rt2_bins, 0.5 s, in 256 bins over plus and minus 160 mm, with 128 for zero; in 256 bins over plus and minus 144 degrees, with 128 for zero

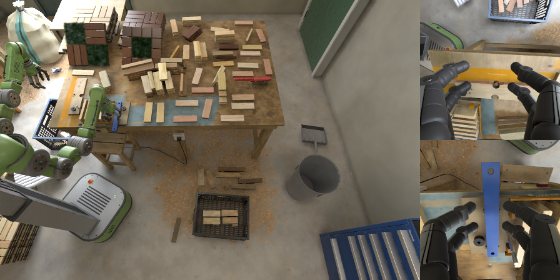R 544 -60 834, 0 0 -100, -49 87 0, 40, tips 19 -28 147, 18 28 147, -18 28 147, -18 -28 147. L 504 459 914, -9 -5 -99, 87 49 -10, 62, tips 18 39 147, 18 -39 147, -18 -39 146, -18 38 146. Base. Camera 127 -971 2091, 40 20 -89, 47 -88 2

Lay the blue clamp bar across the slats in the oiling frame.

0 129 128 109 128 128 128 174 128 128 128 128 128 128 128 128 128 128 128 128 128 128 128 128 128 128 130 128 128 128 128 128 128 128 128 128 128 128 128 128 128 128
